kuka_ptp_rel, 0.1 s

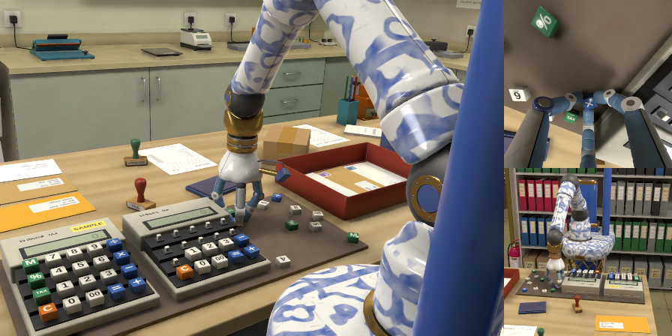R joints -2 44 -4 97 6 39 -101, 552 -7 25, 0 1 -100, -10 100 1, 21, tips 0 -18 146, 16 9 145, -17 10 146. Torso joints 531. Base. Camera -241 437 487, 80 -48 -36, -49 -87 6

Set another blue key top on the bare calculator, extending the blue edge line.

PTP_REL {A1 -0.03, A2 -0.97, A3 -0.03, A4 0.11, A5 -0.15, A6 0.84, A7 0.12}
GRIP(5.0)
SET_thumb({thumb_x 0.0, thumb_y -1.3, thumb_z 1.1})
SET_index({index_x 1.9, index_y 1.4, index_z 1.9})
SET_middle({middle_x -1.2, middle_y 0.9, middle_z 1.4})
